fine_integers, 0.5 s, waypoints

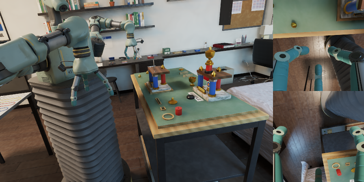R 354 -146 234, 0 0 -100, 0 100 0, 142, tips 0 -82 147, 71 41 147, -71 41 147. L 82 563 235, 0 0 -100, 92 -39 0, 49, tips 0 32 147, 28 -16 147, -28 -16 146. Base. Camera 845 -537 463, -53 76 -37, 84 53 -10
35372,-14633,23353,-27,-31393,-15,14210,0,-8183,14668,7071,4081,14674,-7070,4080,14674,8165,56254,23518,26175,17326,15,4852,0,3224,14656,2783,-1617,14678,-2791,-1638,14635,0,0,0

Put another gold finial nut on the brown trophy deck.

35443,-14661,23332,-31,-31400,-18,14210,0,-8180,14669,7068,4079,14675,-7068,4079,14675,6249,63965,14868,19350,24816,-4,4872,0,3244,14623,2843,-1652,14648,-2879,-1584,14605,-2,17,1
